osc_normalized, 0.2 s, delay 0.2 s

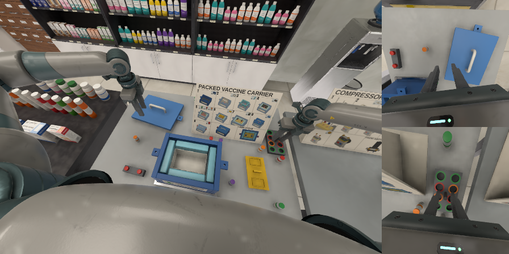R 531 -415 48, 0 1 -100, -1 -100 -1, 34. L 500 338 179, 0 0 -100, 99 16 0, 40. Base. Camera 123 12 695, 52 10 -85, 18 -98 0

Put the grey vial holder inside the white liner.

[0.000, 0.000, 0.000, 0.000, 0.000, 0.000, 1.00, 0.000, 0.000, 0.000, 0.000, 0.000, 0.000, 0.38, 0.000, 0.000, 0.000]
